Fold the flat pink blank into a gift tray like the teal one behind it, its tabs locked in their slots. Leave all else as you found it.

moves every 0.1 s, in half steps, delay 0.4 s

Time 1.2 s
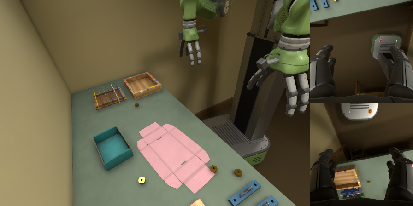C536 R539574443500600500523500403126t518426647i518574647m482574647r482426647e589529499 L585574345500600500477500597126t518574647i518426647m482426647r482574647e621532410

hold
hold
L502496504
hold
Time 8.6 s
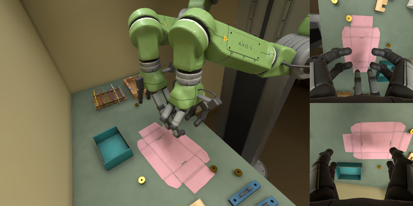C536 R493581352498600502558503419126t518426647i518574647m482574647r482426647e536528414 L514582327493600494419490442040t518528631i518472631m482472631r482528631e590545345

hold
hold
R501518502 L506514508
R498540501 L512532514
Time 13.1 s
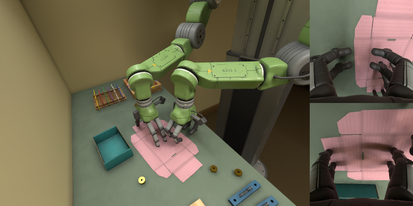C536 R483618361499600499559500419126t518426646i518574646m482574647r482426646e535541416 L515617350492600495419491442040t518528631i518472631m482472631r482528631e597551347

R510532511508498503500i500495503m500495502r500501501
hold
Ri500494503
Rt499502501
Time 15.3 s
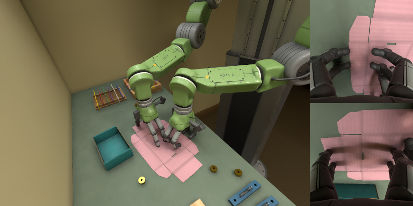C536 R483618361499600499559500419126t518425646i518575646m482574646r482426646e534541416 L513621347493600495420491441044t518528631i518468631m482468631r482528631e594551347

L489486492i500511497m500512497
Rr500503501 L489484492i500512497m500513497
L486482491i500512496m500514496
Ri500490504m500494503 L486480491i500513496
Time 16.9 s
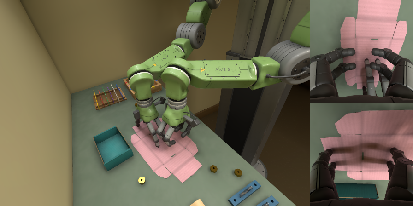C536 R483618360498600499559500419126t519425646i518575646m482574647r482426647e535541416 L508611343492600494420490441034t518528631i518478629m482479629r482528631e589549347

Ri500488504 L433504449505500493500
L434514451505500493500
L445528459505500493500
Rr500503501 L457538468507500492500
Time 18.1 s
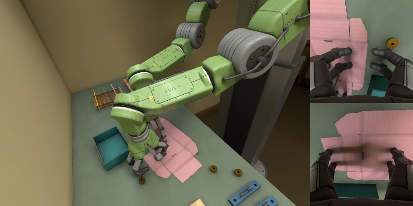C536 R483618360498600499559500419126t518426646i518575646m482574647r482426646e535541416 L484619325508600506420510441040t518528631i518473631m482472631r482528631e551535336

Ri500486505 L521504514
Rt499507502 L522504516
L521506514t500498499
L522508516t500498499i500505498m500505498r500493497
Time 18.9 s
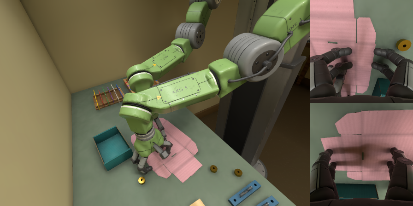C536 R483618360499600500559500419126t518426647i518575646m482574646r482426647e535541416 L488621328506600505420508440045t518534632i518473631m482472631r482532632e557539338

L511494512t500494497i500498503m500498503r500485495
R504528507 L510492511t500497499i500484507m500485507r500508504
L509488509i500484506m500484506r500514506
L506486508t500494498
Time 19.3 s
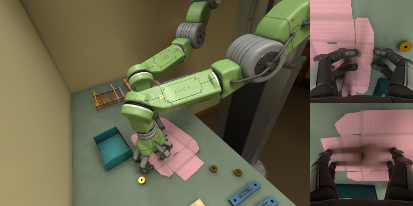C536 R483618361499600500561500421126t518426646i518574647m482574647r482426647e535541417 L489620328506600505421508440026t519530631i518488624m482487624r482529631e558539339

R504528507506504504500i500485505 L504482503
L504482503t500500501
R505530506t501507503m500494502 L504484503
L507486505t500501500
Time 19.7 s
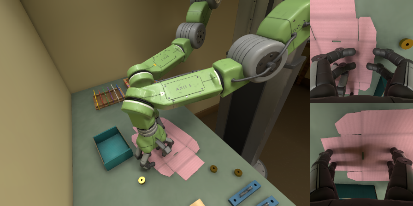C536 R483618361499600500561500421126t518426646i518575647m482575647r482426647e535541416 L490618330507600505420509441035t519529631i518478630m482477630r482522629e560540339

Rr500503501 L508488507
R505532509 L511490508
L515488512
L522486516
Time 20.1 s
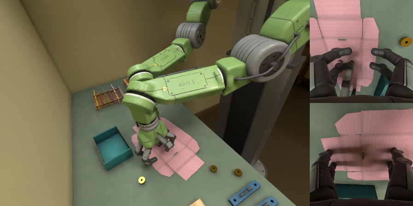C536 R483618361499600500561500421126t518426647i518575647m482574647r482426647e535541416 L492614331507600505420509441039t519527631i518473631m482472631r482527630e562541340

Rt501507502 L514478511497500504500
Ri500485504 L504472503495500507500
L499472498493500508500
L496478497493500508500
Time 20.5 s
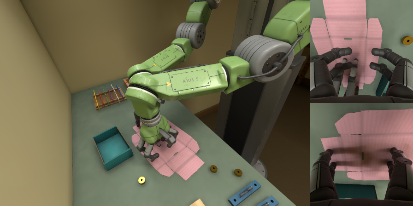C536 R483618361499600500561500421126t518426647i518574647m482574647r482426646e535541416 L494611333507600505420509440039t519528630i518473631m482472631r482527630e565542341

Rm500494502 L497488499e513510504
Ri500484505 L497496499499500503500
hold
hold
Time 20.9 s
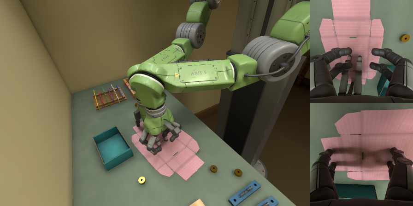C536 R483618361499600500561500421126t518426647i518574646m482574647r482426646e535541416 L496606334503600502420503440039t519528630i518473631m482472631r482527630e570543343

hold
hold
L496504497
L495506496
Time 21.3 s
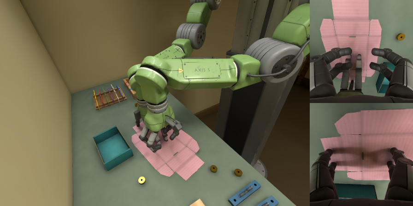C536 R483618361499600500561500421126t518426646i518574646m482574646r482426646e535542416 L496604334499600500420500440039t519528630i518473631m482472631r482527630e572545343

Ri500484506r500503502
hold
Ri500483506
hold
L493500495
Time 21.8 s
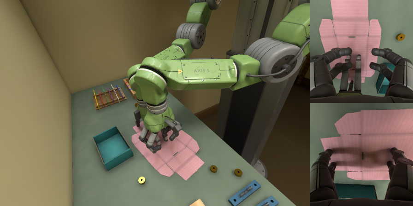C536 R483618361499600500561500421126t518426646i518574646m482574646r482426646e535542416 L496605334500600500420500440039t519528630i518473631m482472631r482527630e572545343

Rt500507502i500483505 L485498488501500497500
Rr500503501 L474502480502498495500
L465514471504498494500
L461528468
L467542472503500496500
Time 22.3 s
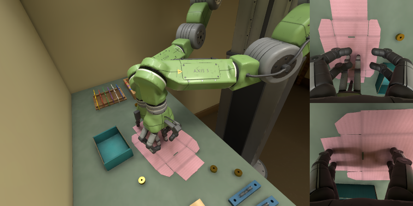C536 R483618361499600500561500421126t519426647i518574647m482574646r482426647e535542416 L495604333500600500420500440039t519528630i518473631m482472631r482527630e572544343

Rt500507503 L477548481503500496500
Rm500494503 L484550486504498495500
L489544492
Ri500483505r500503501 L493536495504498498500
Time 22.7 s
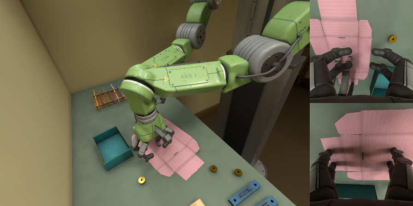C536 R483618361499600500561500421126t519426646i518574647m482574646r482426647e535542416 L489608328503600502420504440039t519528630i518473631m482472631r482527630e563541340

Rm500494502 L496528497
L497524499502500499500
L500520500
L501516502
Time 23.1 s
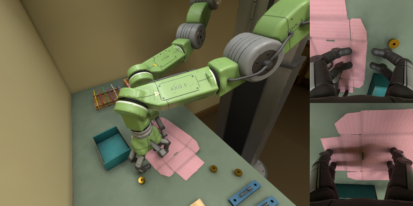C536 R483618361499600500561500421126t518426647i518574647m482574647r482426647e535542416 L486617326507600505421508439040t519528630i518473631m482472631r482527630e556538338

Rt500507502i500483505 L504510503
L508506507
Rt500506502 L514506511t500500501
Rr500504501 L518506513r500501501
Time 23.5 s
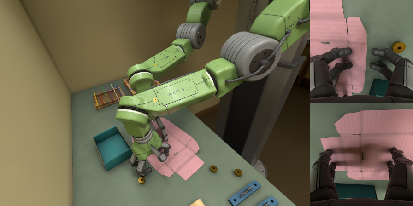C536 R483618361499600500561500421126t518426647i518574647m482574647r482426647e535542416 L486622326507600506421509439039t519528630i518473631m482472631r482527630e553537337

L519508515
L518508513501500497500
Rm500495502 L517508511
L514508509t499495500r500496500
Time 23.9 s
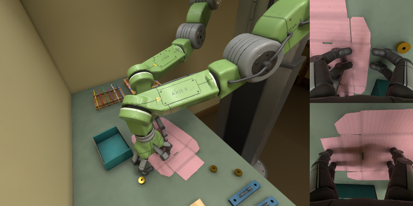C536 R483618361499600499561500421126t518426646i518574647m482574647r482426647e535542416 L488622327506600505421508439040t519528630i518473631m482472631r482527630e555539338

Rt500507503 L511504508t499493499r500494499
R504530507 L510500506t500491498r500493498
L510494506t500489497r500491498
L510492506t500488496r500490497
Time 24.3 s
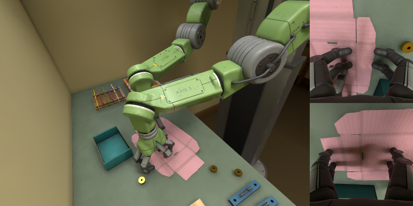C536 R483618361499600500561500421126t518426646i518574647m482574647r482426646e535542416 L490621329506600505421508439045t519534632i518473631m482472631r482533632e559541339

R505528509 L511490508t500487496r500489497
L512490510t500486495r500489496
Rr500504502 L514488511t500486495r500489496
L515488512t500487495r500489496
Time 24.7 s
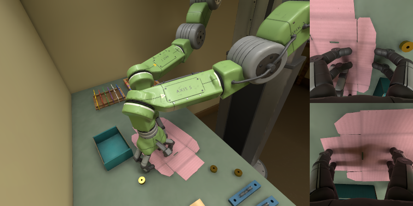C536 R483618361500600500561500421126t519426647i518574647m482574647r482426646e535542416 L490619329506600505421508439045t518534633i518473631m482472631r482533632e559541339

Rt500506502 L518490513t500488496
L519494515
L518496513t500495499r500498500
L517496511r500501502
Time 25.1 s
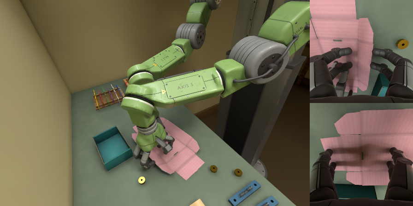C536 R483618361500600500561500421126t518426647i518574647m482574647r482426646e535542417 L490615329506600505421508439040t518528630i518473631m482472631r482527630e561541339

R504530507 L518494513t501502501r500502502
L520486517t501507503r500505502
Rm500496501 L522482516498500501500t500508503r500505502
Ri500484505 L512476510496500505500t500506502
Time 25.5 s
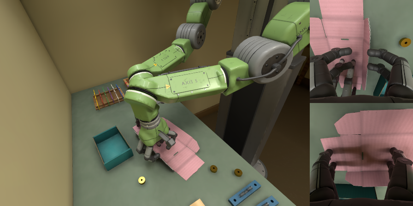C536 R483618361499600500561500421126t518426647i518574647m482574647r482426647e535542416 L493613331507600505421509439030t518519627i518473631m482472631r482521628e563542340

L501474502493500508500t500503501
L496474497494500510500r500501500
L496480497495500507500r500501500
L497490499
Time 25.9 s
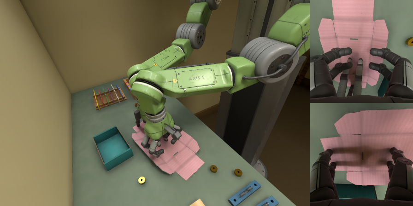C536 R483618361499600500561500421126t518426647i518574647m482574647r482426647e535542416 L497610335506600505421508439037t519526630i518473631m482472631r482526630e568543342

hold
Rt501505502 L497502499500500500500
hold
hold
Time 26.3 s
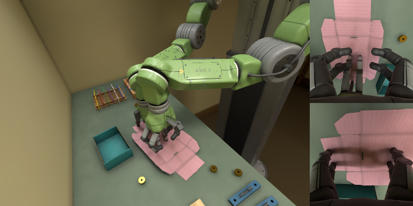C536 R483618361499600500561500421126t518426647i518574647m482574646r482426647e535542416 L497604335500600500421500439039t519527631i518473631m482472631r482527631e573544343

Lt500503502i500497502m500498502r500503502
Rm500497502 Lt500517507i500482509m500482509r500518509
Lt500542508i500454510m500455510r500545510
Lt500557499i500438499m500438499r500562499
Lt500553489i500448490m500448490r500552490
hold
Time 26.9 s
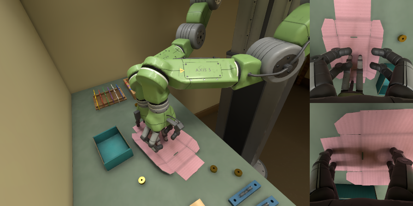C536 R483618361499600500561500421126t519426647i518574647m482574646r482426647e535542416 L497604335500600500421500439040t519528631i518472631m482472631r482528631e573545344

Rt500505501 Lt499514493i500486492m500486492r500514492
Lt499504497
Rr500505501
L503512501i500499499
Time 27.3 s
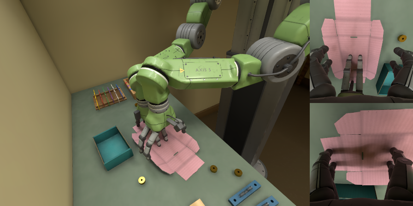C536 R483618361499600499561500421126t519426647i518574647m482574647r482426647e535542416 L497604335500600500421500439126t519587635i518412637m482412637r482588637e573545343

Rt500505502 L513530507
Rr500504502 L520546512500500500500
Rm500497501 L522552516499500503500
L518550513
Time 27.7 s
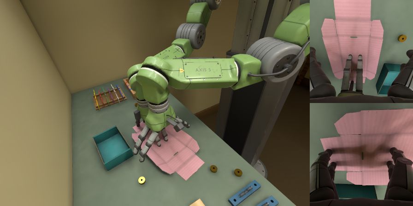C536 R483618361499600499561500421126t518426646i518574647m482574647r482426646e535542416 L497604335500600500421500439126t518600627i518398629m482398629r482602629e573545344

L510542506
L502534499
L497530499
Rt500506503 L497524499t500494506i500506504m500506504r500494504
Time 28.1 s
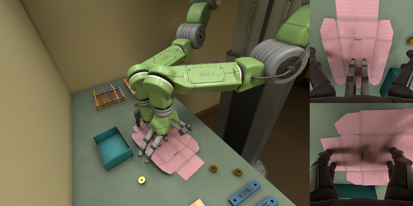C536 R483618361499600499561500421126t518425646i518574647m482574647r482426646e535542416 L501612337499600499421499439126t518600627i518398629m482398629r482602629e577547345

L497514499t500489510i500512507m500512507r500488507
Rm500497501 Lt500488510i500507505m500513508r500488508
R504532507r500504502 L498502496t500497501i500502502m500501501r500499501
L498506496502500499500t500495502i500508506m500506505r500495504
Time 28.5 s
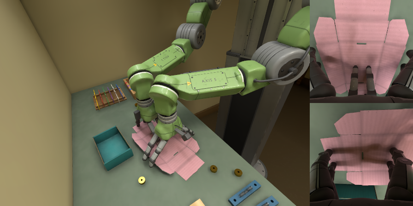C536 R483618361499600499561500421126t518426646i518574647m482574647r482426646e535542416 L502620338499600499421499439126t518600627i518398629m482398629r482602629e579548345

Lt500491504i500517510m500514509r500488508
Rt501505502 L499504498t500489506i500520512m500518511r500484510
L499504498503500501500t500491505
L500506496
